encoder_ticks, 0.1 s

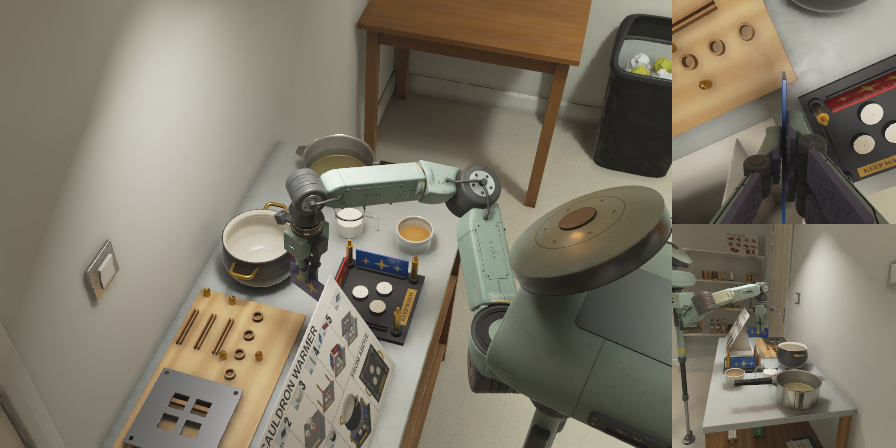R joints 60 112 -72 104 -64 99 62, 675 -14 194, 2 2 -100, -21 -98 -3, 2. Torso joints 609. Base. Camera 46 905 1506, 36 -59 -72, -86 -51 -1
2730,3326,1233,3226,1323,3178,2756,2,609,0,0,2048

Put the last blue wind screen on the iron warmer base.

2796,3302,1273,3294,1330,3204,2657,0,609,0,0,2048
